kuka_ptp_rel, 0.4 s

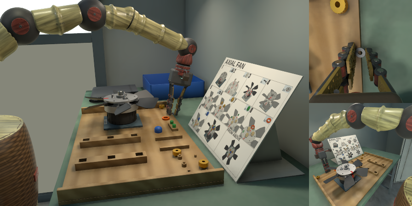R joints -12 57 14 43 4 78 -76, 760 168 27, -23 1 -97, 97 -7 -23, 20. Torso joints 146. Base. Camera 416 -909 387, 23 93 -28, 97 -24 -3

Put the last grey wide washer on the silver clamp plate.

PTP_REL {A1 -0.02, A2 -2.14, A3 0.13, A4 1.31, A5 0.12, A6 0.36, A7 1.22}
GRIP(18.8)
